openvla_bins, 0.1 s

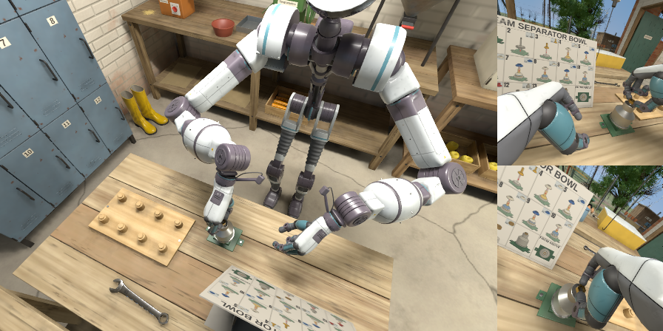R -93 197 835, -1 60 80, -53 68 -51, 5, tips 24 39 134, 27 74 135, 9 55 81. L 109 245 830, -65 19 73, 41 -72 56, 19, tips 21 -30 153, 22 -85 155, 9 -54 93. Base. Camera 899, 2 -61 -79

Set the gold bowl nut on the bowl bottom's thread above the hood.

128 128 128 128 137 142 0 128 128 128 128 128 128 128 128 128 128 128 128 128 128 128 41 128 128 128 128 128 128 128 128 128 128 128 128
